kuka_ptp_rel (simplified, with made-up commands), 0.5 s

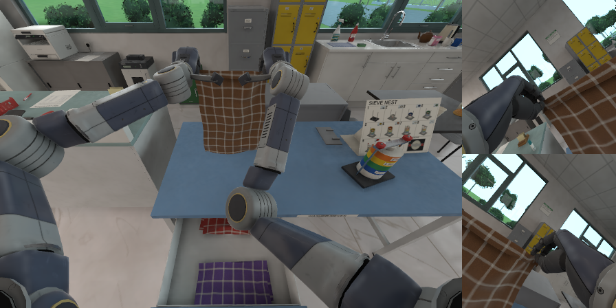R joints -34 70 39 77 -22 -46 -21, 744 -117 1272, 77 1 -64, 64 0 77, 0, tips 16 51 120, 28 54 125, 5 57 126, -12 50 122, -28 53 109. L joints 30 99 -83 78 18 -51 77, 743 122 1272, 77 1 -64, -64 0 -77, 0, tips 17 -47 122, 21 -58 126, 4 -51 123, -13 -49 122, -27 -51 110. Torso joints 612. Base. Head 0 44. Camera 117 1 1477, 72 0 -70, 0 -100 0

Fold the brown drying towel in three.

R: PTP_REL {A1 6.88, A2 2.75, A3 -0.03, A4 -18.30, A5 2.09, A6 14.46, A7 0.81}
L: PTP_REL {A1 -8.46, A2 -4.21, A3 -1.82, A4 -18.40, A5 -7.51, A6 11.19, A7 2.48}
